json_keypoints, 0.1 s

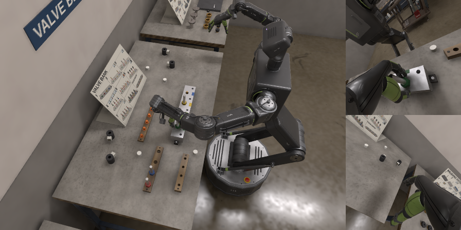R 335 -473 218, -1 0 -100, 100 0 -1, 96, tips 15 -12 123, 23 106 124, 6 106 125, -10 40 66, -21 39 60. L 452 252 66, 1 0 -100, 94 34 1, 37, tips 14 -20 124, 24 -72 126, 6 -72 126, -10 -42 58, -22 -41 53. Base. Camera 281 1034 1212, 15 -59 -80, -97 -24 -1
{"right": {"points": [336.3, -472.2, 337.6, 277.2, -472.7, 218.1, 393.2, -472.7, 217.1], "thumb": [15.1, -12.3, 123.0], "index": [23.2, 105.5, 124.3], "middle": [6.1, 106.3, 125.3], "ring": [-10.1, 40.1, 66.3], "little": [-21.3, 39.2, 60.0]}, "left": {"points": [450.6, 252.1, 186.1, 478.4, 261.9, 66.4, 424.8, 242.8, 65.9], "thumb": [13.7, -20.4, 124.2], "index": [24.1, -72.2, 125.5], "middle": [6.1, -72.3, 125.6], "ring": [-10.0, -41.5, 58.2], "little": [-22.0, -41.2, 52.6]}, "base": [0.0, 0.0, 0.000]}

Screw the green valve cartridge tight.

{"right": {"points": [335.9, -471.1, 338.3, 276.9, -471.5, 218.8, 392.9, -471.6, 217.8], "thumb": [14.9, -12.0, 123.1], "index": [22.6, 105.6, 124.3], "middle": [5.4, 106.3, 125.3], "ring": [-10.1, 40.3, 66.2], "little": [-21.1, 39.3, 60.0]}, "left": {"points": [450.9, 253.8, 186.3, 471.9, 275.1, 66.5, 432.1, 232.2, 66.1], "thumb": [14.5, -20.1, 124.2], "index": [24.1, -73.2, 125.5], "middle": [6.1, -73.5, 125.6], "ring": [-10.1, -40.7, 62.6], "little": [-22.0, -40.2, 56.6]}, "base": [0.0, 0.1, 0.000]}
